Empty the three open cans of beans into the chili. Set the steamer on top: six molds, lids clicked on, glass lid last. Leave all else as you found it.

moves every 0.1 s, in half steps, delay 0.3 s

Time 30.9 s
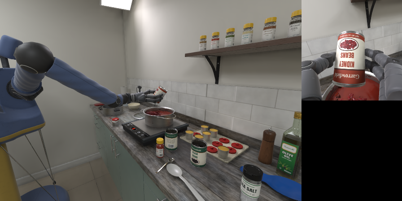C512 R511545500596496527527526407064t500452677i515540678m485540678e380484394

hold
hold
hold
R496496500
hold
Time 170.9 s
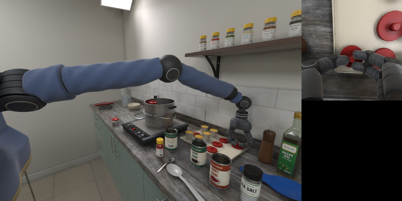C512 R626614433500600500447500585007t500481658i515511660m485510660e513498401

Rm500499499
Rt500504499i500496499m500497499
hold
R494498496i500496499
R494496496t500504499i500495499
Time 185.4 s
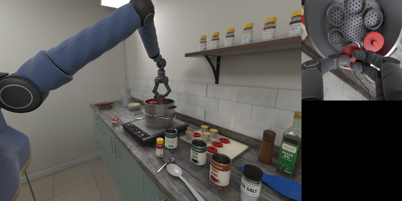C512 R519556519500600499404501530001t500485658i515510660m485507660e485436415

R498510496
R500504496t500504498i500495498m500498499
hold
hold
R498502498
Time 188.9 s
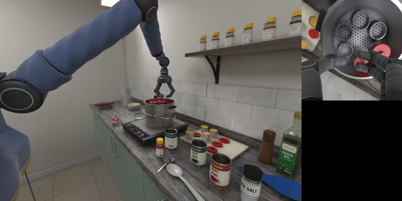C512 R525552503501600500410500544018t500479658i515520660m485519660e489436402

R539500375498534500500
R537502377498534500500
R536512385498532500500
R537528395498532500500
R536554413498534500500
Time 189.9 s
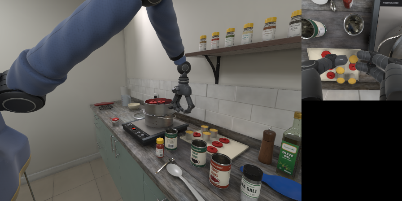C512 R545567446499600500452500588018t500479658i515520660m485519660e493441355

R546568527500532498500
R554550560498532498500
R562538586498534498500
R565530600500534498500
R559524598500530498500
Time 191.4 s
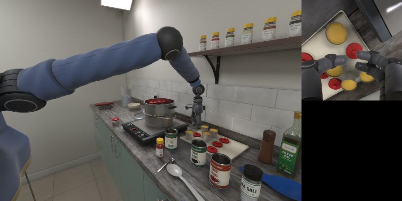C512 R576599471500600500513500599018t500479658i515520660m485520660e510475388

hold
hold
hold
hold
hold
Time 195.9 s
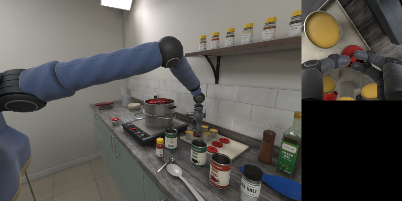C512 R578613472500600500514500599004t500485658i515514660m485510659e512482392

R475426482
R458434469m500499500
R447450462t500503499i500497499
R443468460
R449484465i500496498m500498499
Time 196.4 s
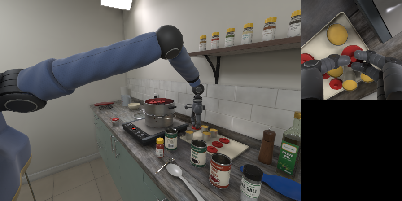C512 R574597470501600500514500599003t500486658i515514660m485510659e510474386

R464492474
R479496485t500503498i500495498e503510492
Rm500499500
Rt500503499
R496496500t500502499i500496498m500500501
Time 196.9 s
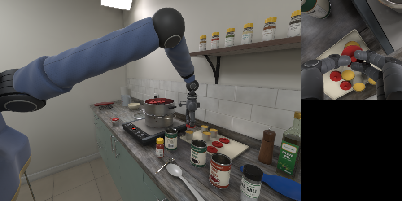C512 R562591461501600500514500599002t500486658i515514660m485508659e508467372

hold
Rt500502499
hold
hold
hold
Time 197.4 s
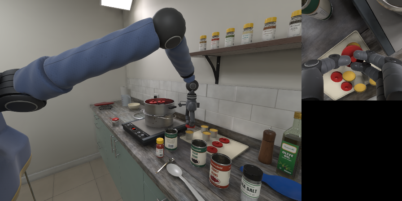C512 R562591461500600500514500599002t500486658i515513660m485508659e508467370

hold
hold
hold
hold
hold
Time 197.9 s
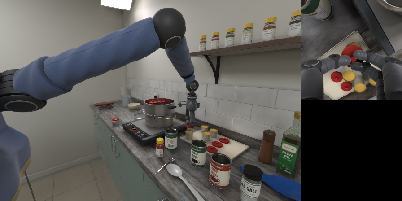C512 R562591461500600500514500599002t500486658i515513660m485508659e508467370

hold
hold
R498508502
R496522502
R494536504
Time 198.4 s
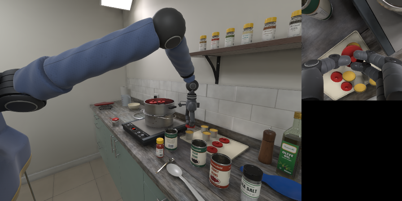C512 R562591461500600500514500599002t500486658i515513660m485508659e508467370

R496544502
R496540502
R498534500
R498528500
R498524500
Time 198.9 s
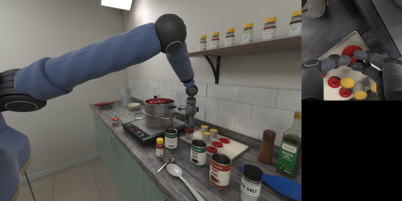C512 R561600462500600500514500599002t500486658i515513660m485508659e509471372

R498528500m500500499
R498530500t500504500i500497500
Rt500504500m500499500
Ri500496501m500499501
R498524500
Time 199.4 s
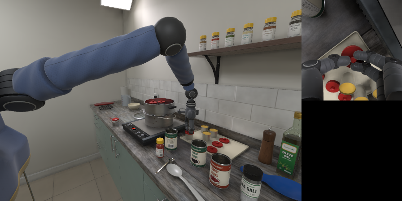C512 R561604462500600500514500599002t500486656i515513658m485508658e510473373

R498516500
R498506500
R498492500
R496470500
R496446500
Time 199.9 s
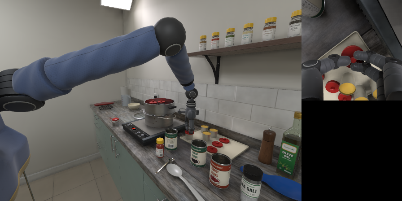C512 R561604462500600500514500599002t500486656i515513658m485508657e510473374

R496432498
R494434496t500502499
R496448498
R498466498t500503499i500495498
R498482500t500503498i500495497
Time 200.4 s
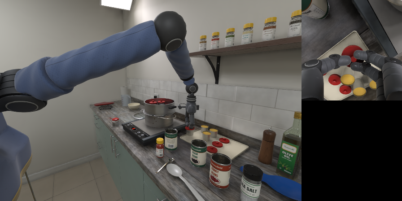C512 R562594462500600500514500599001t500487658i515513660m485508659e508469372

hold
Rt500504498i500494497m500499500
hold
hold
hold
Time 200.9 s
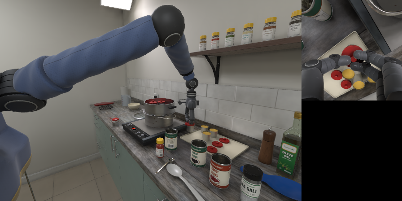C512 R561588462500600500514500599001t500487658i515513660m485508659e507465371

hold
hold
hold
hold
hold
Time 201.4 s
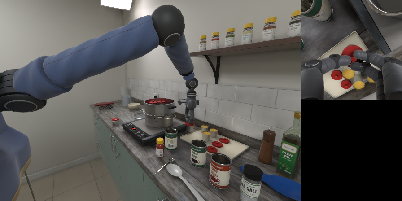C512 R561588462500600500514500599001t500487658i515513660m485508659e507465371

hold
hold
hold
hold
hold
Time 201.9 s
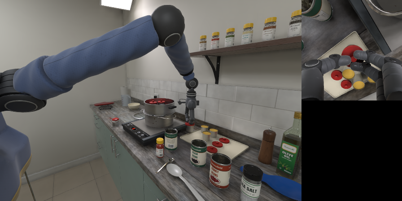C512 R561588462500600500514500599001t500487658i515513660m485508659e507465371

hold
hold
hold
hold
R491496491
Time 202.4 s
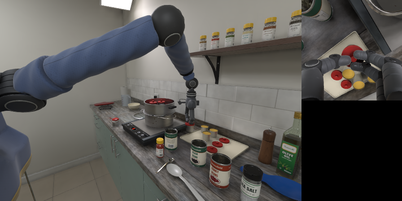C512 R561588462500600500514500599001t500487658i515513660m485508659e507465371

R482496479500498500500
R469492462502496500500
R463486453502496500500i500493496m500500501
R459470453500494502500
R459450463500494502500e487480465
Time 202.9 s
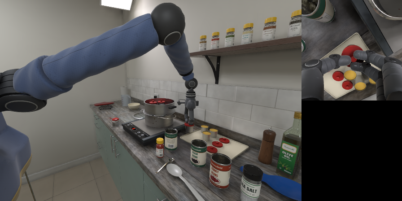C512 R559588459500600500513500599001t500487658i515513660m485508659e507464368

R469426480500494500500e484472479
R476410496498494500500e484466497
R483398509498492502500e483458515
R485392517500492502500
R485392519500494500500
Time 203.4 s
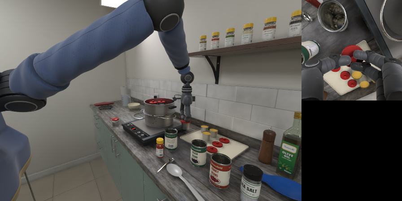C512 R550576450501600501507499600001t500487658i515513660m485508660e502457355

R481396519498494500500
R472410528498492502500e467438542
R459430539500492502500e467440548
R443452550500494500500e481464543
R432470561500494500500
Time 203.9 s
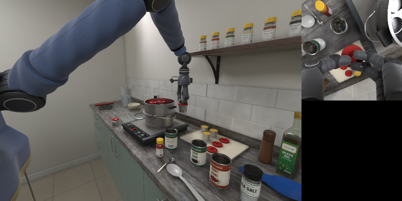C512 R546549454500600500501500600001t500487658i515513660m485508660e495444356

R425488567500492500500
R419494572500492502500
R415496572500494502500
R415496572502494500500
R415496570502494500500
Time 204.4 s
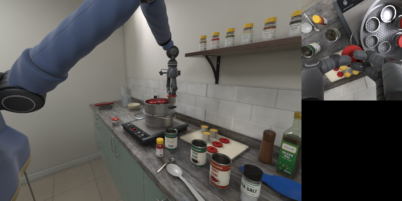C512 R530540470500600500494500600001t500487658i515513660m485508660e490434365

R417496570502492502500e503504564
R422504566500492502500e485482569
R430512559e485484565
R443528546502496500500e502510552
R460544533502496502500e519530539
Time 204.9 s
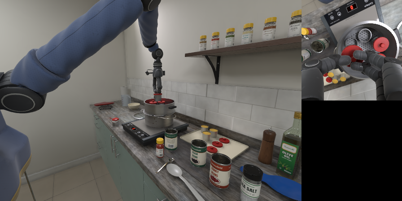C512 R508541489500600500488500599001t500487658i515512660m485508660e491435378

R479556516
R490560505
R496556498
R496544496
R498528498
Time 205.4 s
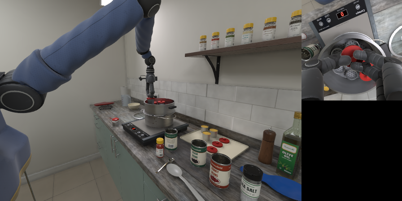C512 R497552499500600500485500599001t500487658i515512660m485508660e491436391

R498520496
R498512496
R498506498
hold
R500502498
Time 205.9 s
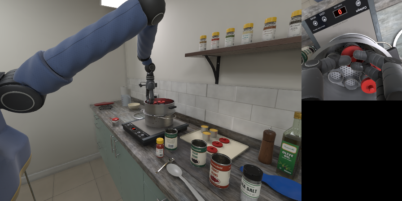C512 R497562499500600500485500599000t500487658i515512660m485508660e495442392

hold
hold
hold
hold
hold
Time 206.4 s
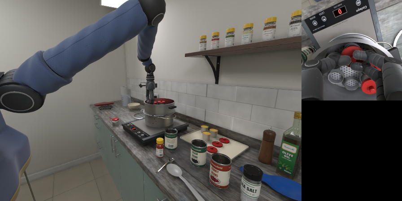C512 R497563499499600500485500599000t500487658i515512659m485508659e495442392

hold
hold
Rt500502499i500497499m500499500
Rt500501500i500499500m500499500
Rt500499500i500501500m500502500
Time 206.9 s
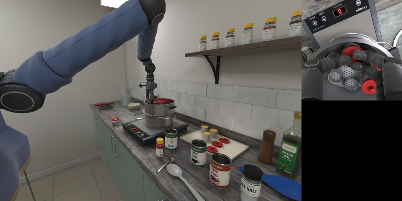C512 R497563499499600500485500599000t500487658i515512659m485508659e495442392

Rt500497500i500503500m500504500
Rt500496500i500504500m500505500
Rt500493501i500508501m500512501
Rt500493501i500508501m500512501
Rt500493501i500505501m500508501
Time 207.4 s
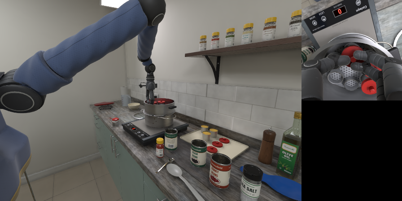C512 R497563499499600500485500599004t500484658i515514659m485509659e495442392

Rt500494501i500503501m500504501
Ri500502500
hold
Rt500501500i500500501
R498496498t500504500i500498500m500499500
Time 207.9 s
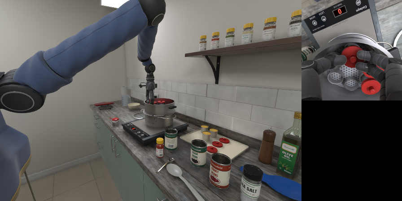C512 R497563499500600500485500599022t500476658i515521660m485520660e495442393

Rt500506499i500497499m500497499
R498490496t500505498i500496498
R500474496t500504499m500497499
R509456487500498500500t500498501i500500501m500501501
R524448474500496500500m500502501
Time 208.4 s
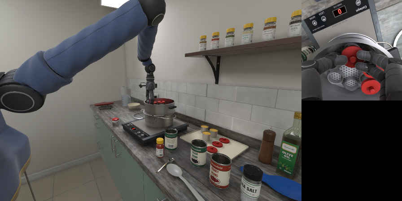C512 R497563499500600500485500599017t500480658i515520660m485519660e495442393

R545452455500494500500
R570468435500492500500
R586486418500490500500
R596498409500490500500e492488446
R600500409500490498500e490488451
